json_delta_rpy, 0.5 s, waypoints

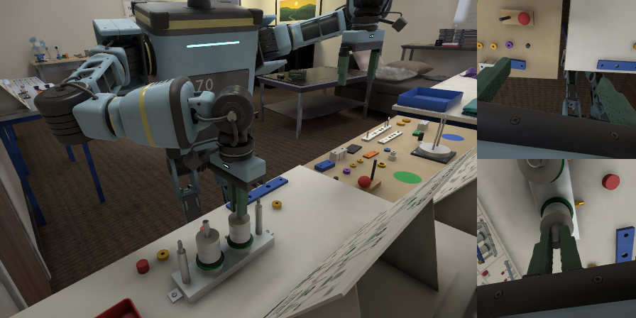R 502 -160 124, 0 0 -100, -98 -17 0, 11. L 395 298 313, 0 0 -100, 0 -100 0, 110. Base. Camera 900 -379 462, -78 44 -45, 51 86 -4

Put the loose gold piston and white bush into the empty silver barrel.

{"right": {"position": {"x": 0.0, "y": 0.0, "z": -4.4}, "grip": 0.00}, "left": {"position": {"x": 0.1, "y": -0.1, "z": 0.0}}, "base": {"forward": -0.1, "left": -0.2, "turn_left": 0.0}}
